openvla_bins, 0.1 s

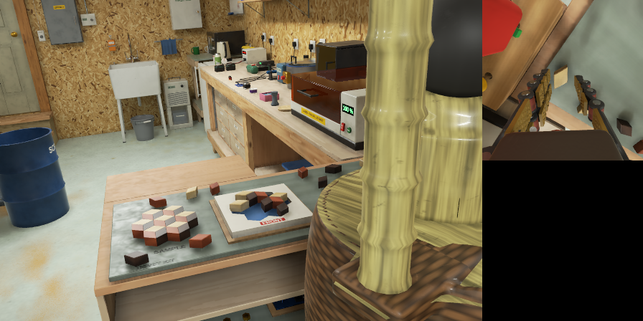R 470 -47 1227, 7 94 35, -58 32 -74, 38. Base. Camera 499, -7 -93 -35

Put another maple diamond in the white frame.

129 128 129 129 129 129 74 128 128 128
